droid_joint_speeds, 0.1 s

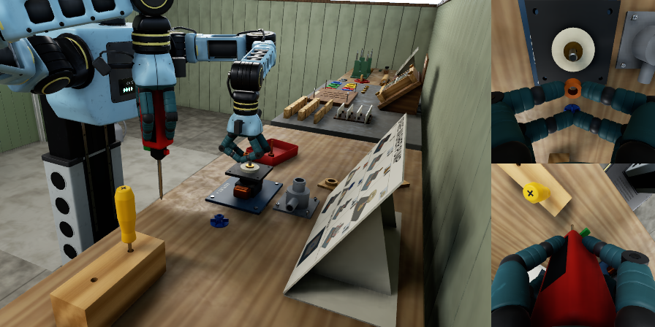R joints 130 70 -106 120 -66 101 95, 378 -269 1122, -1 3 -100, -71 71 3, 17, tips 19 -16 129, 19 17 130, -19 18 130, -19 -17 130. L joints 95 23 -98 103 -88 82 79, 422 21 959, 1 -1 -100, 100 -1 1, 11, tips 19 13 108, 19 -14 108, -19 -5 108, -19 6 108. Torso joints 712. Base. Camera 762 -772 1326, -36 85 -39, 91 41 5

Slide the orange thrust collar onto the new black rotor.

[0.01, -0.01, 0.01, -0.02, 0.01, 0.01, 0.00, 0.98, 0.000, 0.000, 0.000, 0.000, 0.000, 0.000, 0.000, 0.000, 0.000, 0.000, 0.000, 0.000, 0.05, 0.13, -0.14, 0.09, 0.00, -0.12, -0.05, 1.00, 0.000, 0.000, 0.000, 0.000, 0.000, 0.000, 0.000, 0.000, 0.000, 0.000, 0.000, 0.000, -0.006, 0.000, 0.000, 0.00]
